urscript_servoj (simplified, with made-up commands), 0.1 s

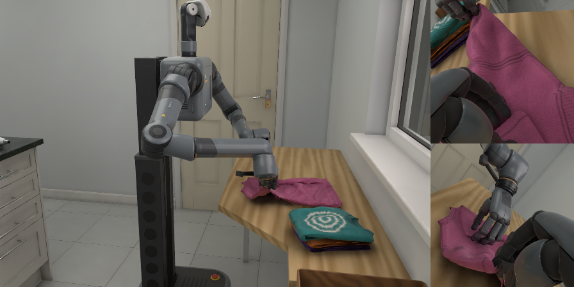R joints -13 57 -7 115 111 -63 -79, 386 -222 100, 6 40 -92, 12 91 40, 0, tips 16 53 118, 24 57 125, 6 56 125, -13 50 121. L joints 23 41 -70 116 31 -49 8, 373 -18 23, -2 3 -100, -35 94 4, 29, tips 17 -24 124, 26 -70 125, 6 -70 125, -15 -70 121. Torso joints 746. Base. Camera 377 -1522 614, -14 96 -26, 99 14 0
right: servoj([-0.2242, 1.0004, -0.1280, 2.0083, 1.9439, -1.0984, -1.3726])
right: rq_move(255)
right: set_thumb([0.016, 0.053, 0.118])
right: set_index([0.024, 0.057, 0.125])
right: set_middle([0.006, 0.056, 0.125])
right: set_ring([-0.013, 0.050, 0.121])
left: servoj([0.4034, 0.7212, -1.2279, 2.0327, 0.5380, -0.8501, 0.1317])
left: rq_move(177)
left: set_thumb([0.017, -0.024, 0.124])
left: set_index([0.026, -0.070, 0.125])
left: set_middle([0.006, -0.070, 0.125])
left: set_ring([-0.015, -0.070, 0.121])
set_torso([0.746])
set_base([0.000, 0.000, 0.0000])

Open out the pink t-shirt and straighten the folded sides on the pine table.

right: set_thumb([0.022, 0.076, 0.104])
right: set_index([0.022, 0.035, 0.114])
right: set_middle([0.006, 0.043, 0.118])
left: servoj([0.4004, 0.7202, -1.2296, 2.0276, 0.5353, -0.8451, 0.1297])
left: rq_move(188)
left: set_thumb([0.017, -0.029, 0.123])
left: set_index([0.026, -0.067, 0.124])
left: set_middle([0.006, -0.068, 0.124])
left: set_ring([-0.014, -0.066, 0.121])
set_base([0.000, 0.000, -0.0001])
